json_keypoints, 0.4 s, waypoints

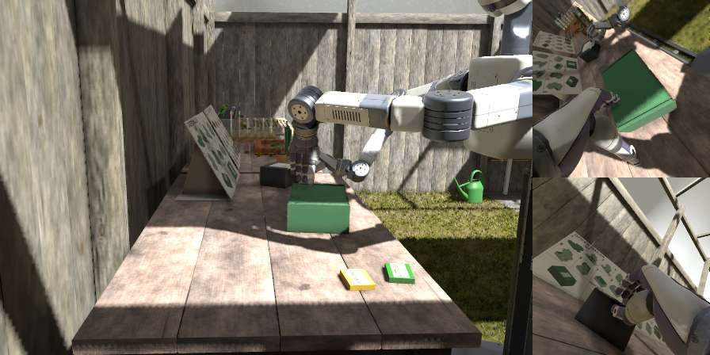R 589 -445 78, 90 -16 -41, 40 -7 91, 19, tips 15 30 125, 21 64 126, 4 64 125, -12 64 122, -28 67 109. L 623 114 146, 1 10 -99, 9 99 10, 96, tips 15 13 123, 22 -106 124, 4 -107 125, -13 -107 121, -28 -104 103. Base. Camera 789 1378 428, -4 -98 -21, -100 4 0
{"right": {"points": [481.0, -426.2, 126.9, 580.9, -443.9, 59.9, 596.8, -446.5, 95.7], "thumb": [14.7, 29.9, 124.7], "index": [21.0, 64.4, 125.6], "middle": [4.1, 64.0, 125.2], "ring": [-12.4, 64.4, 121.9], "little": [-28.0, 66.6, 109.1]}, "left": {"points": [622.1, 101.6, 265.5, 628.2, 171.2, 152.0, 618.3, 56.3, 140.2], "thumb": [14.7, 12.5, 122.9], "index": [21.5, -105.5, 124.3], "middle": [4.3, -106.5, 125.1], "ring": [-12.5, -107.3, 121.4], "little": [-28.1, -103.6, 102.7]}, "base": [0.0, 0.0, 0.000]}

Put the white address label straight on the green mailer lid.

{"right": {"points": [480.6, -426.6, 126.0, 583.5, -444.8, 65.8, 593.4, -446.4, 88.1], "thumb": [14.8, 37.7, 124.7], "index": [21.1, 55.3, 125.6], "middle": [4.1, 56.6, 125.3], "ring": [-12.4, 55.4, 122.0], "little": [-27.9, 59.1, 109.1]}, "left": {"points": [621.4, 101.7, 265.4, 627.4, 171.4, 151.9, 617.5, 56.4, 140.1], "thumb": [15.7, 11.8, 123.2], "index": [22.3, -105.8, 123.6], "middle": [4.3, -106.7, 125.0], "ring": [-12.5, -107.1, 121.5], "little": [-28.6, -104.9, 102.1]}, "base": [-0.1, 0.0, 0.000]}
